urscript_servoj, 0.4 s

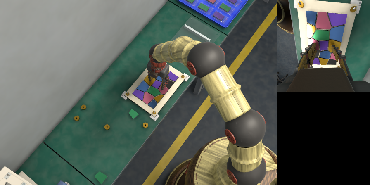R joints 36 25 37 87 0 31 -119, 485 -331 43, 0 1 -100, 99 -13 0, 60. Torso joints 252. Base. Camera 261 308 1520, 18 -34 -92, -92 -40 -3
servoj([0.6325, 0.4307, 0.6484, 1.5196, 0.0085, 0.5433, -2.0788])
rq_move(139)
set_torso([0.252])
set_base([0.000, 0.000, 0.0000])

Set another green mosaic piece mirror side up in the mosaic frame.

servoj([0.6172, 0.3981, 0.6454, 1.5433, 0.0081, 0.5548, -2.0631])
set_base([0.000, 0.000, -0.0001])
